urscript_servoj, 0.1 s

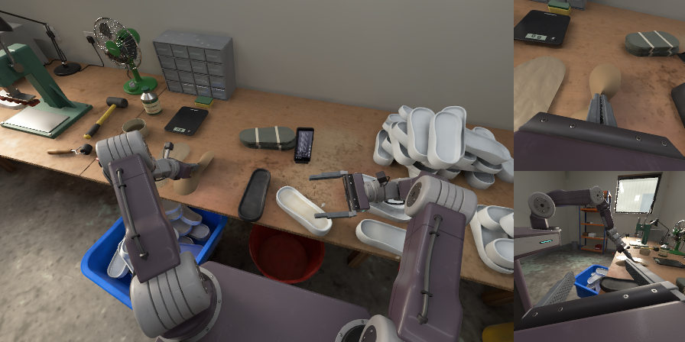R joints 13 72 70 61 102 16, 437 -46 202, -29 95 -12, 91 31 29, 110. L joints 44 65 86 93 35 42, 550 451 53, 70 -12 -70, -17 -98 0, 3. Torso joints 548. Camera 17 23 795, 61 17 -77, 28 -96 0
servoj([0.2354, 1.2519, 1.2270, 1.0687, 1.7823, 0.2805]) # right
rq_move(0) # right
servoj([0.7670, 1.1429, 1.4971, 1.6245, 0.6111, 0.7349]) # left
rq_move(249) # left
set_torso([0.548])

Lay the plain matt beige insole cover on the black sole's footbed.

servoj([0.7407, 0.9941, 1.6333, 1.6687, 0.5760, 0.7554]) # left
rq_move(246) # left
